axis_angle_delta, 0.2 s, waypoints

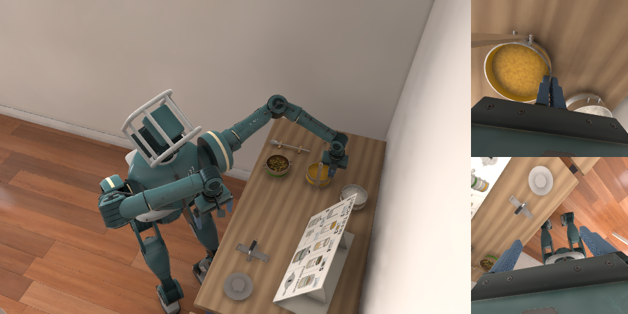R 351 24 328, 0 0 -100, 0 -100 0, 110. L 283 674 54, -1 -1 -100, 77 64 -1, 4. Base. Camera 1081 -361 1527, -57 37 -74, 55 83 -1

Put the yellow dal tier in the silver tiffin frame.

right position: 0.0 0.0 0.0
left position: 0.0 0.0 -0.1; gripper: 2.0
base: 0.0 0.0 0.0
